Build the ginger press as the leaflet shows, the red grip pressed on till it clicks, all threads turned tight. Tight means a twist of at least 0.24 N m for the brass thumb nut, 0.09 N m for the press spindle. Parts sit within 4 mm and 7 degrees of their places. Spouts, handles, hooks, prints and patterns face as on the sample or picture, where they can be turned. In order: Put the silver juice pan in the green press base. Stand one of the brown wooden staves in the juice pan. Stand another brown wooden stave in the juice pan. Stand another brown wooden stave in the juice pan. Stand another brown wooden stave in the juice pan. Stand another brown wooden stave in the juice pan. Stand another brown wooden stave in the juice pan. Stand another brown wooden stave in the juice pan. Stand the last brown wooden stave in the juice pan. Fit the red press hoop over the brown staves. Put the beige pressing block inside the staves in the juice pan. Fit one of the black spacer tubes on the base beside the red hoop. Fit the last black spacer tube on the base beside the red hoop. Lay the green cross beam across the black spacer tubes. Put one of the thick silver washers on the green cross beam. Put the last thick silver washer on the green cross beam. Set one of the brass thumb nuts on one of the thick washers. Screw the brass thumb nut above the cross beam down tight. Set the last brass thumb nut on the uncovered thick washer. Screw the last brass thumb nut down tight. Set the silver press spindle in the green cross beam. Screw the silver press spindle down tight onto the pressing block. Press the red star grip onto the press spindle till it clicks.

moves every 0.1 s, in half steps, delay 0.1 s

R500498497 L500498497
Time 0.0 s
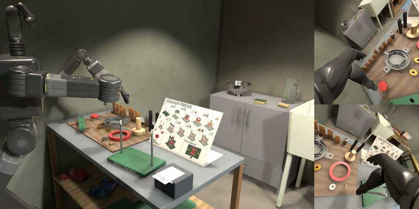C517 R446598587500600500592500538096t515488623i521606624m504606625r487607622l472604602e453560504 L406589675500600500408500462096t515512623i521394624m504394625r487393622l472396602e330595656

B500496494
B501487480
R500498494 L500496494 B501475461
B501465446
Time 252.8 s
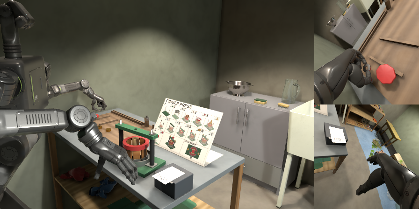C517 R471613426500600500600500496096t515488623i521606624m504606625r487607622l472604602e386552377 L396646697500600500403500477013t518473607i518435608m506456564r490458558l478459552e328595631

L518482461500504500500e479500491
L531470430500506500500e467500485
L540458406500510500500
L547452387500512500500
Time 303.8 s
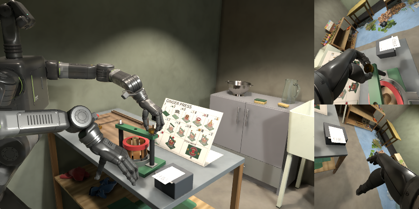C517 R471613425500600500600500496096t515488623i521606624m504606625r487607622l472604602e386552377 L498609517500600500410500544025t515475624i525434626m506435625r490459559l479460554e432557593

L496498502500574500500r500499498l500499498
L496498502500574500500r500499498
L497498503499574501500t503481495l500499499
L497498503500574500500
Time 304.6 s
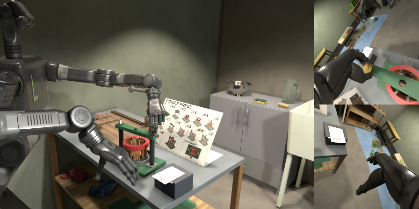C517 R471613425500600500600500496096t515488623i521606624m504606625r487607622l472604602e386552377 L498609516500600500489500599025t515474624i525434626m506435625r490457556l478458551e433564584

L496498504501546499500t502484496i498513496m500507497
L496498504501520499500t502486497i498512497m500506498
Lt502487497i498511497
Lt503485496i498512496
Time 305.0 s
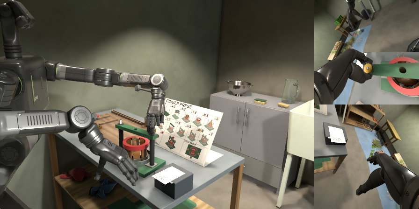C517 R471613425500600500600500496096t515488623i521606624m504606625r487607622l472604602e386552377 L498609516500600500516500599025t514475624i525434626m506435625r490457556l478458551e435560572

Lt503483495i497513496m500508497
Lt502491498i499507498m500504498
L496496504t500501500i501500500m500501500
Lt500501500i501499500m500499500
Lt500502500i500498500m500498500e503492497
L499496504501484501500t500502500i499498500m500498500
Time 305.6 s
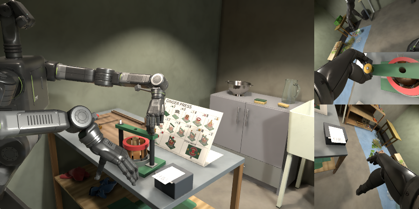C517 R471613425500600500600500496096t515488623i521606624m504606625r487607622l472604602e386552377 L498609516500600500516500599029t514476624i525432626m506433625r490457556l478458551e435560572

L499498504500458500500t500503500i499498500m500498500
L497500503500436500500t500504500i499494500m500495500r500501504l501502502e488504591
L494500503499424499500t501502500i500496499m500496500l501502503
L496498502500418500500r500502507l501502506
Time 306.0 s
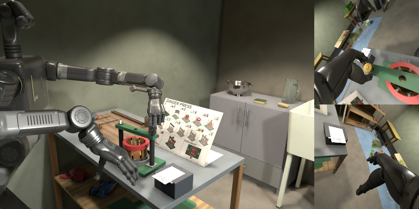C517 R471613426500600500600500496096t515488623i521606624m504606625r487607622l472604602e386552377 L498609517500600501479499598037t514480624i524427626m506428625r490458558l479460553e433560586

L497496500499414499500
L499496499499416499500r500500504
L497498500497418500500r500500502l500500502e496472518
L497498500499414501500r500500502l500500502e499504501
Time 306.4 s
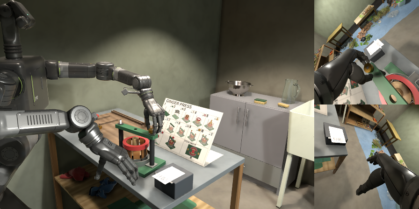C517 R471613425500600500600500496096t515488623i521606624m504606625r487607622l472604602e386552377 L498609517500600501435500576038t515480624i524427625m506427625r490459563l479461557e431555594

L497498500500408500500e504526482
L499496501500402500500i499501500r500500502
L500496500500396500500r500501501l500500501
L500498503500394500500
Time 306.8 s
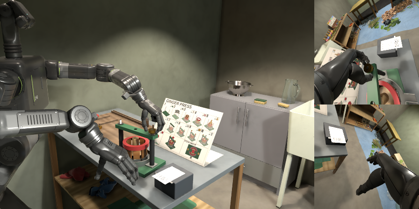C517 R471613425500600500600500496096t515488623i521606624m504606625r487607622l472604602e386552377 L497609517499600500401499514037t515480624i524427625m506427625r490459566l479461559e433557589

L499498501500392500500
L497498503500394500500e516500399
L496498502501394501500e510490391
L496498502503410500500
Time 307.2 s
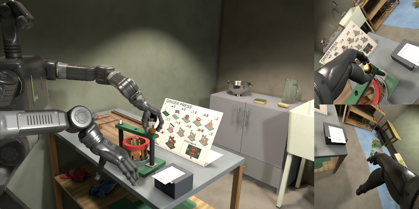C517 R471613425500600500600500496096t515488623i521606624m504606625r487607622l472604602e386552377 L498609516500600499417500445037t515480624i523428625m506427625r490460566l478461560e435557572

L496498502501448501500
hold
hold
hold
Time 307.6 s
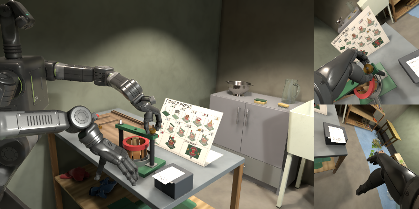C517 R471613425500600500600500496096t515488623i521606624m504606625r487607622l472604602e386552377 L498609516500600500431500427037t515480624i523428625m506427625r490460566l478461560e435557565

hold
hold
Lt500495500i500504500m500505500
L497498500501500499500
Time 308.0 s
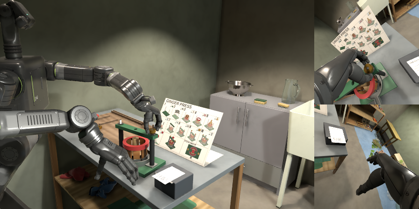C517 R471613425500600500600500496096t515488623i521606624m504606625r487607622l472604602e386552377 L498609516500600500431500428037t515480624i523428625m506427625r490460566l478461560e435557565

Lt500495500i500504500m500505500
L499496501500504500500t500501500i500504500m500506500
L499496501500528500500i500504500m500501500
L497498503500554500500i500505500e501490554
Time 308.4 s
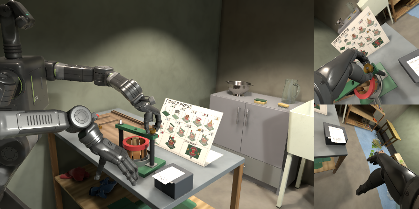C517 R471613425500600500600500496096t515488623i521606624m504606625r487607622l472604602e386552377 L498609516500600500430500429030t515477625i523432625m506433626r490460566l478461560e435557564

L497498503500570500500t500494499i500501499m500503498
L496498502500574500500t501487498i500504499m500507498r500499498l501500498
L496498499497574500500r500500497
L497498500497574500500t501487497i499507498m500507498l501500497e490498565
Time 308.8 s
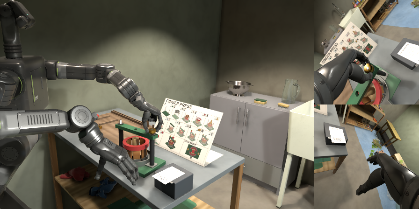C517 R471613425500600500600500496096t515488623i521606624m504606625r487607622l472604602e386552377 L498609517500600501405500469027t515475624i524432625m506434625r490460565l479461559e435556577

L497498500499574501500t501487497i499508498m500508497r500500497
L497498500500574500500r500500497l501500497
L497498500499574499500
L497498500499574499500t501484496i499509498m499509497r500500497l500500498
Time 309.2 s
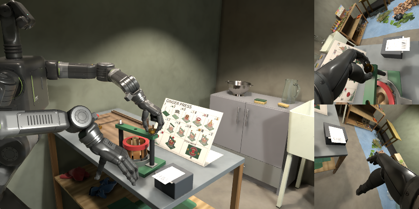C517 R471613425500600500600500496096t515488623i521606624m504606625r487607622l472604602e386552377 L498609517500600500402500519026t515475624i524433625m506434625r491460561l479461556e433556588

L496498502500574500500l500500498e491502527
L496498502500574500500t502482495i499510497m500510496r499500497l500500498
L496498502500574500500r499499498l500499498
L496498502500574500500
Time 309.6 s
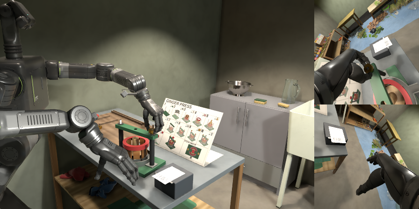C517 R471613425500600500600500496096t515488623i521606624m504606625r487607622l472604602e386552377 L498609516500600500423500564025t514474624i524433625m506434625r490460558l479461553e431557594

L496498502500576500500r500499499l500499499
L496498502500576500500
L496498502500576500500
L496498502500574500500t502482495r500499499l500499499
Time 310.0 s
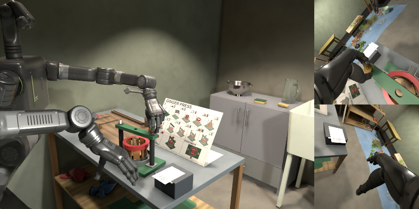C517 R471613425500600500600500496096t515488623i521606624m504606625r487607622l472604602e386552377 L498609516500600500464500593025t515474624i524433625m507434625r490459557l479459552e432562591

L496498502500576500500
L496498502500570500500e515478401
L496498502500546500500r500498499
L496498504501520499500
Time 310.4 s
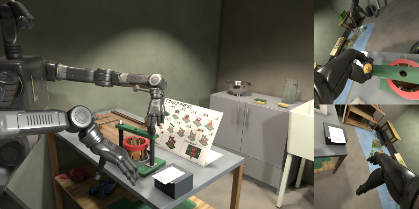C517 R471613425500600500600500496096t515488623i521606624m504606625r487607622l472604602e386552377 L498609516499600500512500599025t514475624i524434625m507435625r490458556l478458551e435562575

L496498504
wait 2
L496496504t502490498i499505499m500505499
Lt501500500i500501500m500501500
Lt500501500i500499500m500499500
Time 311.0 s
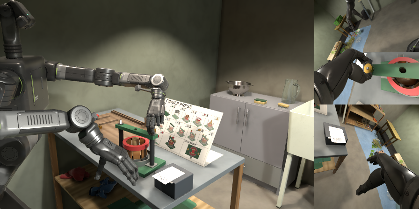C517 R471613425500600500600500496096t515488623i521606624m504606625r487607622l472604602e386552377 L498609516500600500516500599026t514475624i524433625m507434625r490457556l478458551e435560571

L497496503500494500500t500502500i500498500m500498500
L499498504501470499500i500498500e497500547
L499498504501444499500t500502500i500497500m500497500
L497500506500428500500t500503500i500497500
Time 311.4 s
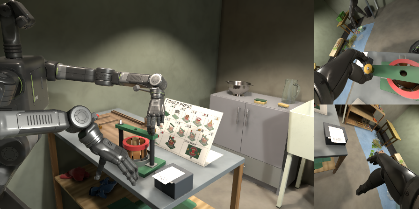C517 R471613425500600500600500496096t515488623i521606624m504606625r487607622l472604602e386552377 L498609516500600501504499600031t514477624i524431625m507432626r490457556l478458551e435560574

L497500503497422500500t500502500m500496500r500501502l500501501e485490580
L496498502499418499500t501501500i500498500r500502504l500501504
L497496500499418499500r500503505l500501503
L497496500499418499500m500499500r500501506l501501505
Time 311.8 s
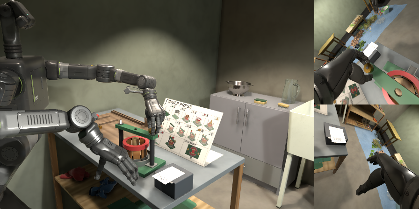C517 R471613425500600500600500496096t515488623i521606624m504606625r487607622l472604602e386552377 L498609517500600500452500588036t514479624i524428625m507428626r490458558l478459553e432558591

L497498500500420500500l500500503e499482507
L497498500499418501500r500500504l500500503e501518493
L497498500499406501500l500500502e505546474
L500498503500394500500
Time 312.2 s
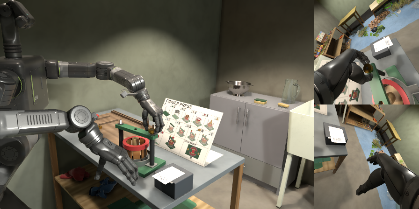C517 R471613425500600500600500496096t515488623i521606624m504606625r487607622l472604602e386552377 L497610516499600500413499550037t515480624i524428625m507428626r490459564l478460557e431555594

L499496501501386499500r500500502l501501502
L499496501501390499500
L499496501501426499500
hold
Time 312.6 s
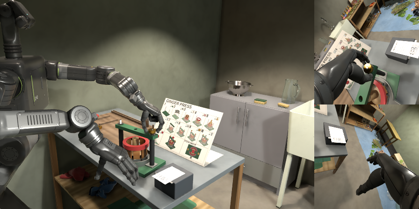C517 R471613425500600500600500496096t515488623i521606624m504606625r487607622l472604602e386552377 L497609516500600500402500479037t515480624i524428625m507428626r491460566l479461559e434559583

hold
L497498506500500500500
hold
hold
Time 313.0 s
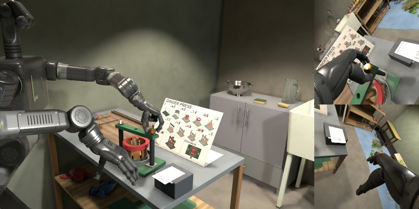C517 R471613426500600500600500496096t515488623i521606624m504606625r487607622l472604602e386552377 L497609517500600500404500473037t515480624i524428625m507428626r491460566l479461560e434559580

Lt500495500i500505500m500506500
L497496500
L499496501t500495500m500506500
L499496501500504500500t500499500i499505500m500501500
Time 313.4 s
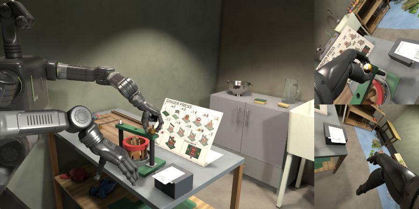C517 R471613425500600500600500496096t515488623i521606624m504606625r487607622l472604602e386552377 L497609516500600500404500473029t515476624i524432625m507432626r491460566l479461560e434559580

L499496501500528500500t500501500i499505500
L497498503500554500500i500502500
L497498503500570500500t501491498i500502499m500506498r500500499l500500499
L497498503500572500500t501482496i499505498m499509497r500500497l500500497e490498545
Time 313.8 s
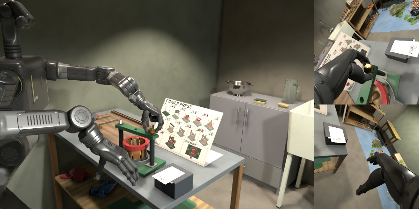C517 R471613425500600500600500496096t515488623i521606624m504606625r487607622l472604602e386552377 L498609516500600501400500496030t515478625i524434626m507432626r491460566l479461560e434560584

L496498502497574500500t501477494i498509497m499511496
L497496500497574500500t500486496i499507498m500507497r500500497l501500497
L497498500499572499500t500487497r499500497l501499498
L497498500500572500500l501499498
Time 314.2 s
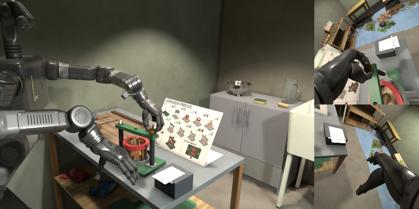C517 R471613425500600500600500496096t515488623i521606624m504606625r487607622l472604602e386552377 L498609516500600500410500545026t515475624i523433625m506434625r491460563l479461556e431560592

L497496500500574500500r500500497l500500498
L497496500500574500500l500500498
L496496502499574499500r500499497l500500498
L496498502499574499500
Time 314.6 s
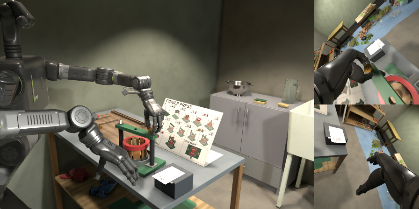C517 R471613425500600500600500496096t515488623i521606624m504606625r487607622l472604602e386552377 L498609516500600500442499582026t515475624i524434625m507434625r490460560l479460554e431562593

L496498502500576500500r500499497l500499498
L496498502500574500500
L499498501500574500500
L497498503499570499500t500485496r499499499l500499499e518470406
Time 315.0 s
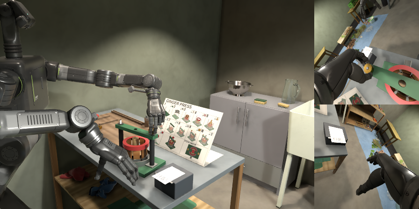C517 R471613425500600500600500496096t515488623i521606624m504606625r487607622l472604602e386552377 L498609516499600500489500599026t515475624i524434625m507434625r490459557l478459552e433565584

L496496502500546497500t500486496m499506498
Lt500484496i499507498m499507498
Lt500485496r500499499
L497496503500500500500t501483496i499508498
